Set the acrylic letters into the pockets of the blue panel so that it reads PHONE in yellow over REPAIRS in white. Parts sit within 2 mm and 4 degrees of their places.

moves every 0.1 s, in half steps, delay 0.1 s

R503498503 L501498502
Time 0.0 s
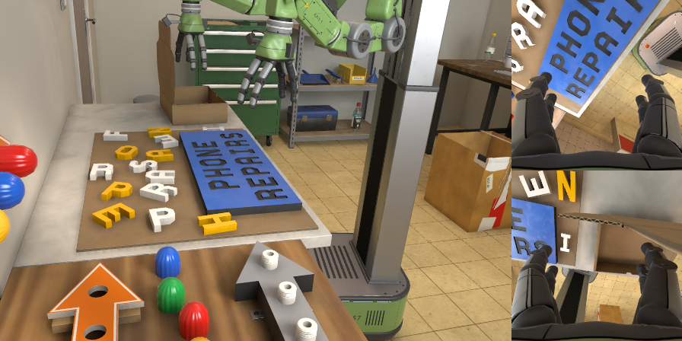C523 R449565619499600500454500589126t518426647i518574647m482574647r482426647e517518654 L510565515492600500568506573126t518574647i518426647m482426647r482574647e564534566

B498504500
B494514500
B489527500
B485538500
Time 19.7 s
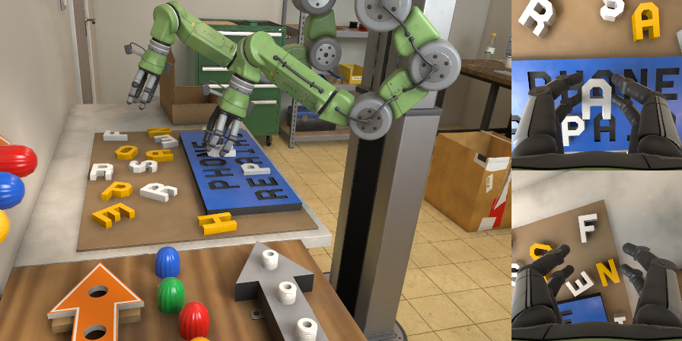C523 R417587580464593493497506600077t518453647i518546647m482546647r482454647e510559595 L484598522463593491477500597041t518529646i518471647m482470647r482531647e575569501

L564518532
L538520519501498498500m500506499r500494499
L518512509r500493499
hold
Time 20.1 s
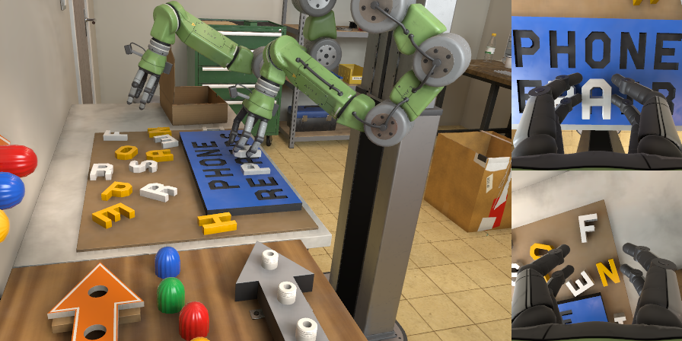C523 R417587580464593493497506600077t518453647i518546647m482546647r482454647e510559595 L495601528464593490474500596041t518529646i518471647m482470647r482530647e579571497

Lm500506498r500493498
Lm500507498
Re502488501 L502502501r500493498e502490499
Re504486501 L502508501r500493498e502496499
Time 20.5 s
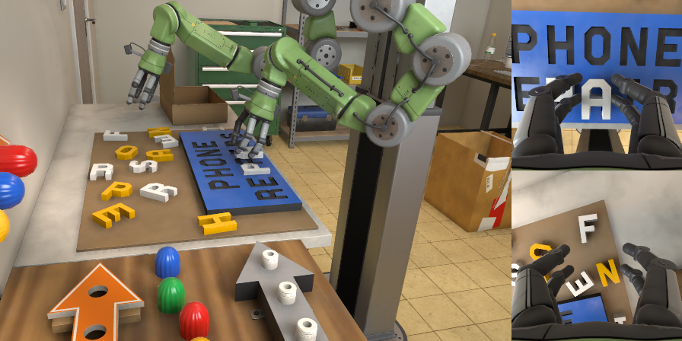C523 R417587580464593493497506600077t518453647i518546647m482546647r482454647e510558595 L495602528465593490474500596041t518529646i518471647m482470647r482530647e579570497

L502514501r500492498
L502516501m500508498
L502510501
L502510501
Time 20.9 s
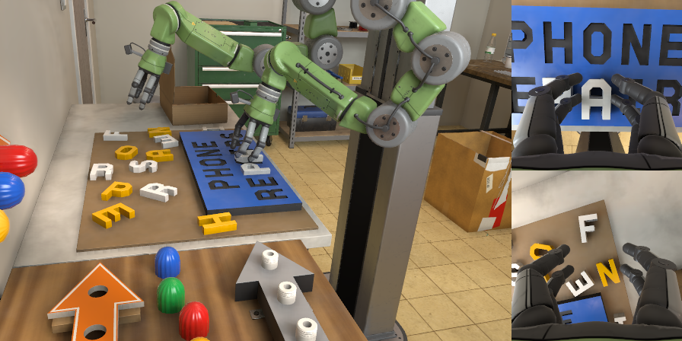C523 R417587580464593493497506600077t518453647i518546647m482546647r482454647e510557595 L495605528465593490474500596041t518529646i518471647m482470646r482530646e580571497

L502506501r500492499
L502504501m500509499
Lr500491499
hold
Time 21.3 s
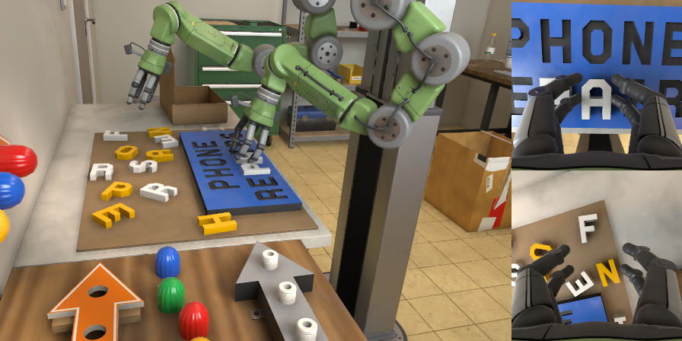C523 R417587580464593493497506600077t518453647i518546647m482546647r482454647e510557595 L495606529464593490474500596041t518529646i518471647m482470647r482530647e580571496

Lr500491498
Lm500510498
hold
L502500499r500490498
hold
Lm500511498
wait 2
Lt500506500i500494500m500504498r500496498
Lt500507500i500493500m500503498r500498498
Lm500502498r500499498
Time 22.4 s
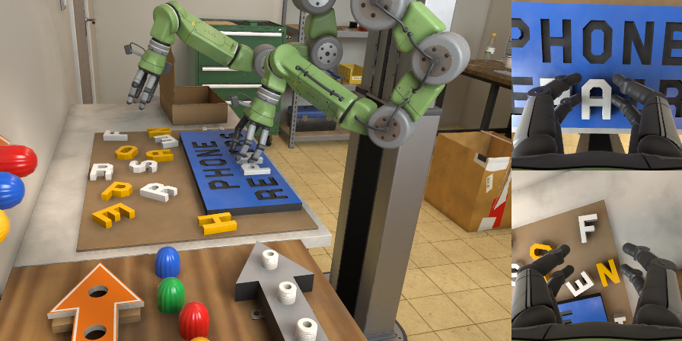C523 R417587580464593493497506600077t518453647i518546647m482546647r482454647e510557595 L496606528465593490474500596050t518533646i518467647m482470646r482530646e580571496

Lm500501499r500499499
Lm500500499r500499500
Lm500499500r500501500
Lm500498500
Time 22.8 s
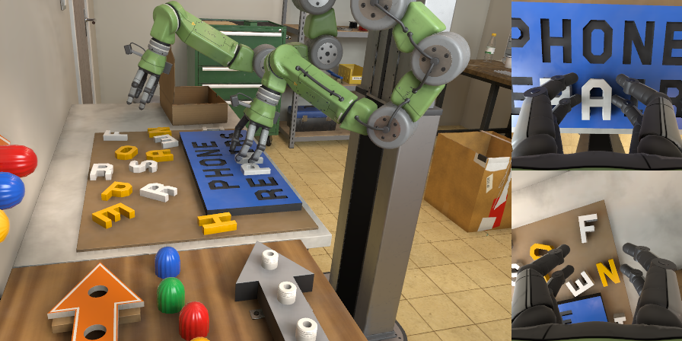C523 R417587580464593493497506600077t518453647i518546647m482546647r482454647e510557595 L496606528465593490474500596055t518535646i518465647m482469645r482532646e580571496

Lm500498501r500502501
Lm500497501r500503501
Lm500497501r500503501
L502484501
L502456501e488494507
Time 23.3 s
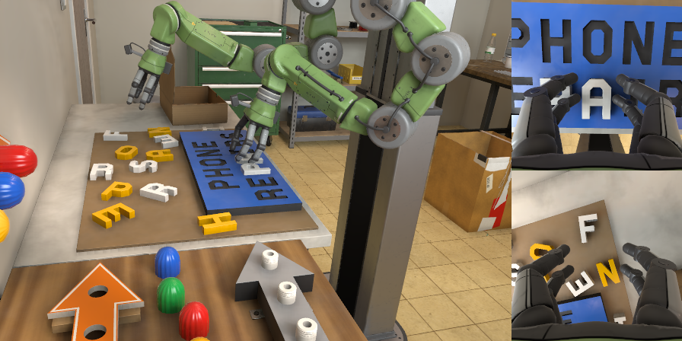C523 R417587580464593493497506600077t518453647i518546647m482546647r482454647e510557595 L495605528464593490474500596055t518535646i518465646m482465646r482535647e580571497

L491448502504500499500t500506500i500494500m500494500r500506500e479492515
L470462502508500500500t500509500i500491500m500491500r500509500e471496523
L441480504513498499500m500492500r500508500e455502535
L409488508516494500500m500495500e428508542
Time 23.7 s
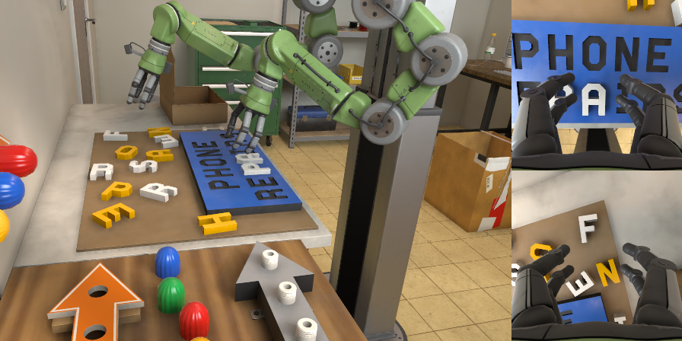C523 R417587580464593493497506600077t518453647i518546647m482546647r482454647e510557595 L486597529465594497473493596071t518544646i518457647m482457647r482543647e574571501

L388492508518492501500
L383494511516492500500
L381494510513490499500
L380496512508488500500
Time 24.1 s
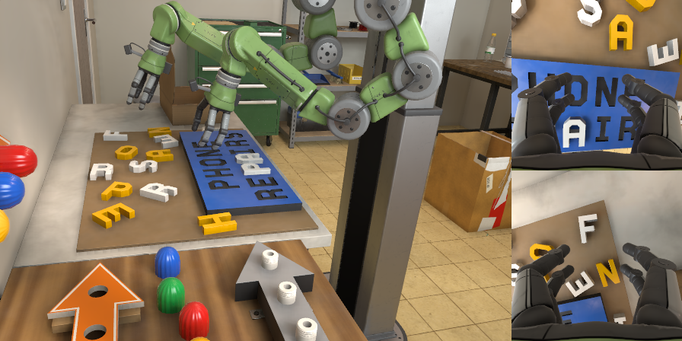C523 R417587580464593493497506600077t518453647i518546647m482546647r482454647e510557595 L464596531466594504467485593072t518544646i518456646m482456647r482544647e552570509

L382496515502488501500
L382498515498488501500
L379500516491486502500
L381502517487484503500
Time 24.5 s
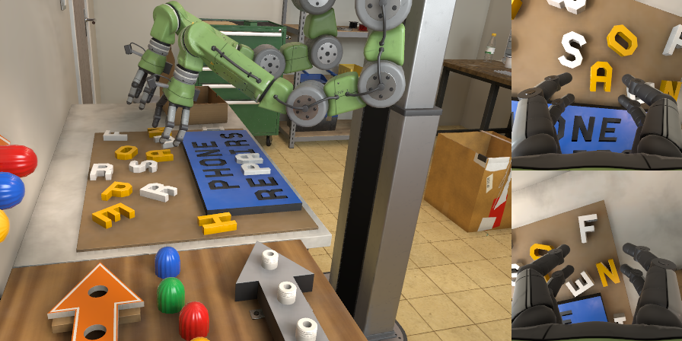C523 R417587580464593493497506600077t518453647i518546647m482546647r482454647e511557595 L435596534468595497457488589072t518544646i518456646m482456647r482544647e528564515

L389510519482486503500
L400524516480486505500
L423532514482490503500
L452530509489494503500
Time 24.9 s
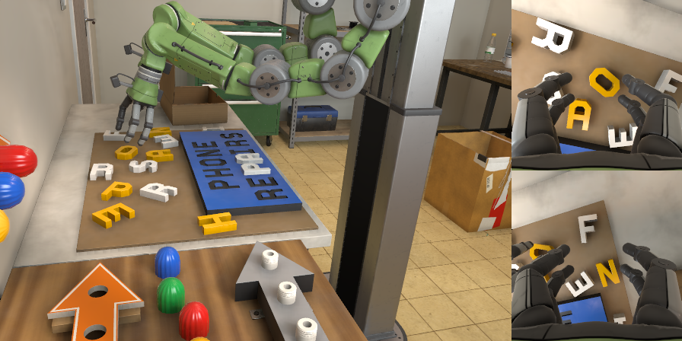C523 R417587580464593493497506600077t518453647i518546647m482546647r482454647e511557595 L415602536469593482449500586072t518544646i518456646m482456647r482544647e509554523

L478520506495496505500
hold
hold
hold
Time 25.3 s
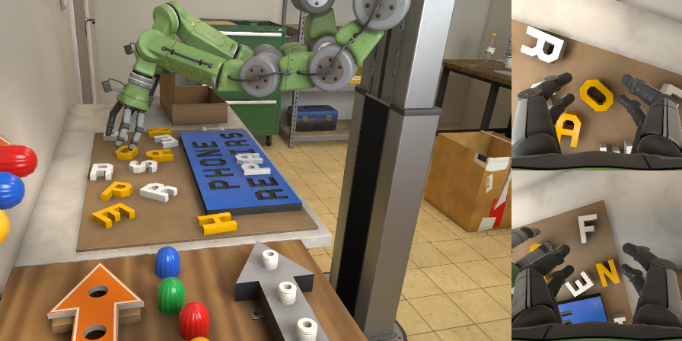C523 R417587580464593493497506600077t518453647i518546647m482546647r482454647e511557595 L413603537467592480448500585072t518544646i518456646m482456647r482544647e507553525

hold
L501516498500502500500
L501530498
L502530499
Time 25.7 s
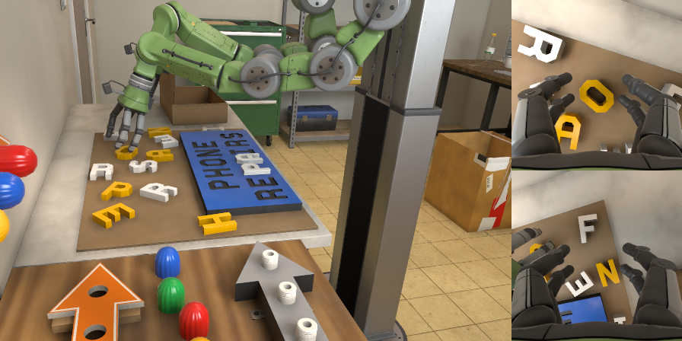C523 R417587580464593493497506600077t518453647i518546647m482546647r482454647e511557595 L413608537467592480449500586072t518544646i518456646m482456647r482544647e507554525

L504522499t500497500i500503500m500503500r500497500
L504514499t500494500i500505500m500505500r500495500
Li500505500m500505500r500495500
Lt500495500i500505500m500505500r500495500
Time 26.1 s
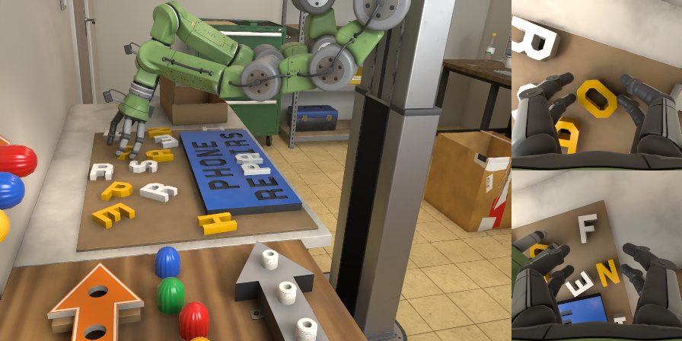C523 R417587580464593493497506600077t518453647i518546647m482546647r482454647e511557595 L413610537467592480449500586064t518539646i518460646m482460647r482540647e507556525

Lt500496500i500506499m500506499r500494499
Lt500488498i500518497m500518497r500482497
L502492499t500482496i500527493m500528493r500472493
L502470499t500503501i500496501m500501500r500499500
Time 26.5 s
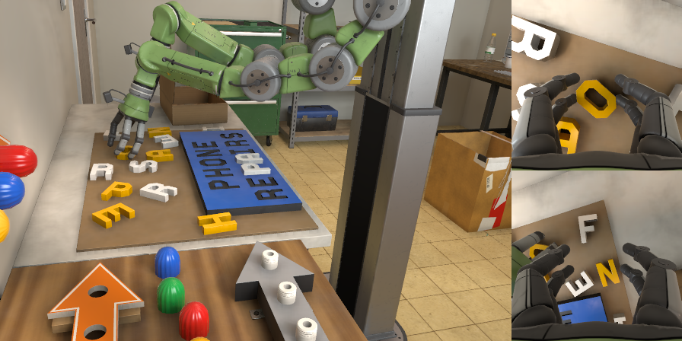C523 R417587580464593493497506600077t518453647i518546647m482546647r482454647e511557595 L413610537467592480449500586034t518527644i518477644m482463646r482537646e507556525

L505448497499502502500
L520440495499510502500
L540450490500520500500m500503500
L567472483499536498500r500497500
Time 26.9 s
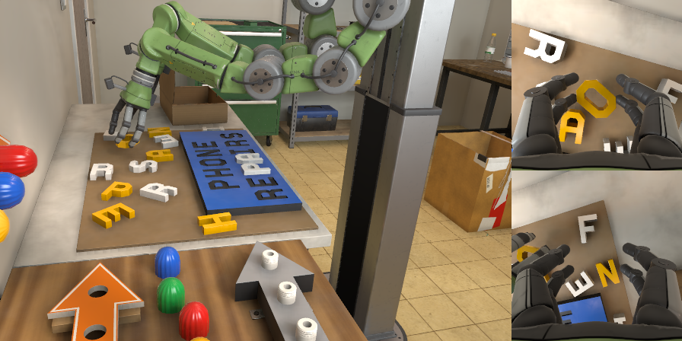C523 R417587580464593493497506600077t518453647i518546647m482546647r482454647e511557595 L417599536465592483455500589056t518536647i518464646m482461646r482539646e511556523

L591490478499550498500
L604498475500556500500m500504500r500496500
L607500474500558500500
L609500474499558498500
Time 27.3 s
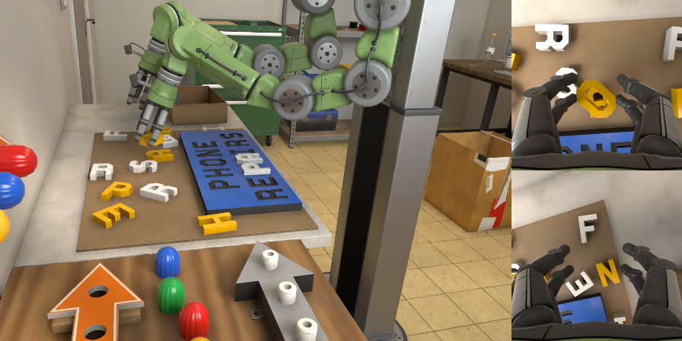C523 R417587580464593493497506600077t518453647i518546647m482546647r482454647e511557595 L437598532460592497493500600057t518536647i518464646m482462647r482538647e532566514

L609502474499558498500m500505500r500495500
L608502476501558498500
L606502476501556498500
L598506477499552498500m500506500r500495500
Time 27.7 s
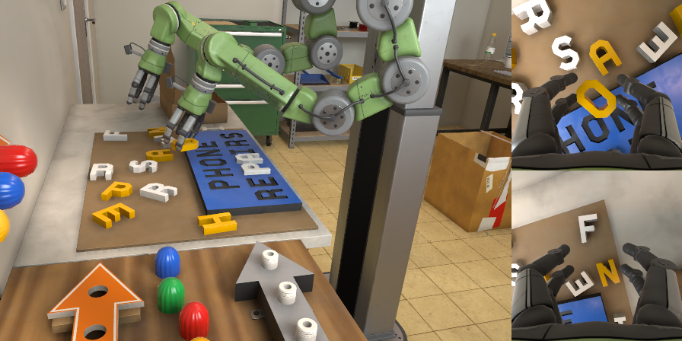C523 R417587580464593493497506600077t518453647i518546647m482546647r482454647e510557595 L462598527463592515538500592057t518536647i518464646m482462647r482538647e553570507

L586512482499546498500r500494500
L560518487501532498500
L536520491501518498500m500506499
L516514496499508498500r500493499
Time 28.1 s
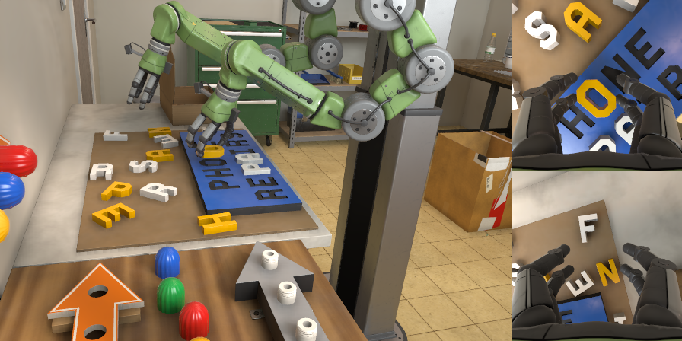C523 R417587580464593493497506600077t518453647i518546647m482546647r482454647e510557595 L473601525467592522556500583057t518536647i518464646m482462647r482538647e565571505

L506506500m500507499
hold
L502500501500500500500
Lr500493499
L502506501500498500500m500508499r500492498
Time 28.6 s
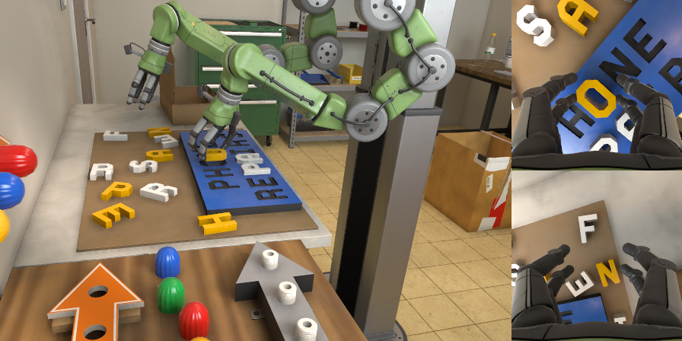C523 R417587580464593493497506600077t518453647i518546647m482546647r482454647e510557595 L474602525468592522557500582057t518536647i518464646m482462647r482538647e566571505

L502512501502496501500
L502514501
L502512499m500508498
L502508499m500509498r500492499
